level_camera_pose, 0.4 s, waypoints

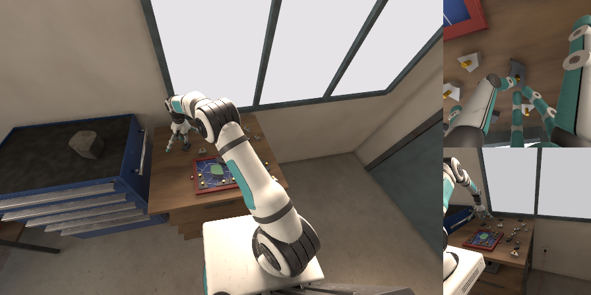R -216 731 631, 0 100 0, -54 0 84, 16, tips 0 -16 146, 113 -37 129, 10 13 146, -9 13 147, -113 -37 129. Base. Camera 804, 0 79 62, 100 0 0
R446683408500600500446500584016t500500500i500500500m500500500r500500500l500500500 B500500500

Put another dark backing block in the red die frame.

R446691408500600500446500584020t500498500m501502500r498502500
